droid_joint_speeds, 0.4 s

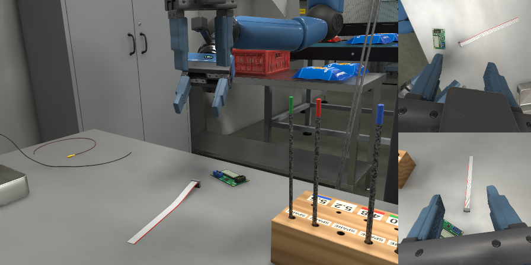R joints 11 -5 100 41 -55 123, 556 -189 146, 72 40 -57, 53 -85 6, 62. L joints -32 50 50 0 -100 108, 608 -113 237, 0 0 -100, 97 -24 0, 62. Torso joints 832. Camera 978 297 287, -63 -72 -29, -74 67 -4

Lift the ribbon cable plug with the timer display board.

[-0.16, 0.00, -0.12, -0.12, 0.30, 0.34, 0.34, -0.06, 0.08, -0.19, 0.01, 0.10, 0.32, 0.34, 0.000]
